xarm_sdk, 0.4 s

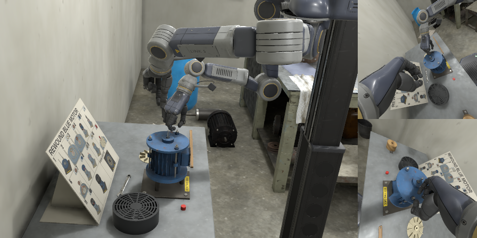R 400 -62 206, 0 0 -100, 59 81 0, 9, tips 18 30 106, 18 64 108, 7 43 74, -10 41 66, -22 39 59. L 446 195 423, 0 0 -100, -16 99 0, 3, tips 15 -38 125, 23 -55 125, 6 -56 125, -10 -40 66, -21 -39 59. Base. Camera 406 1308 898, -1 -90 -43, -100 -2 5
right.set_servo_cartesian([400.0, -62.3, 206.3, 179.9, 0.0, 143.7])
right.set_gripper_position(77)
right.move_thumb(17.8, 29.8, 106.5)
right.move_index(17.6, 64.0, 107.9)
right.move_middle(6.5, 43.1, 74.4)
right.move_ring(-9.9, 40.7, 65.5)
right.move_little(-21.5, 38.6, 59.2)
left.set_servo_cartesian([446.2, 194.9, 422.6, 179.9, 0.0, -171.0])
left.set_gripper_position(26)
left.move_thumb(15.3, -37.8, 124.8)
left.move_index(23.3, -55.3, 125.3)
left.move_middle(6.1, -56.2, 125.0)
left.move_ring(-9.7, -40.4, 65.7)
left.move_little(-21.1, -39.3, 59.3)
base.move(0.0, 0.0, 0.0)

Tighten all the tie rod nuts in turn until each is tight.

right.set_servo_cartesian([460.8, -42.8, 225.1, 180.0, -0.3, 145.6])
right.set_gripper_position(78)
right.move_thumb(17.7, 29.8, 106.4)
right.move_index(17.2, 63.8, 107.7)
right.move_middle(5.7, 43.3, 74.5)
right.move_ring(-9.9, 40.7, 65.2)
right.move_little(-21.0, 38.8, 58.4)
left.set_servo_cartesian([447.0, 194.3, 422.4, 179.9, 0.0, -171.0])
left.set_gripper_position(27)
left.move_thumb(15.3, -37.9, 124.8)
left.move_index(23.4, -55.0, 124.7)
left.move_middle(6.1, -56.6, 125.3)
left.move_ring(-9.8, -40.4, 65.8)
left.move_little(-20.8, -39.3, 59.3)
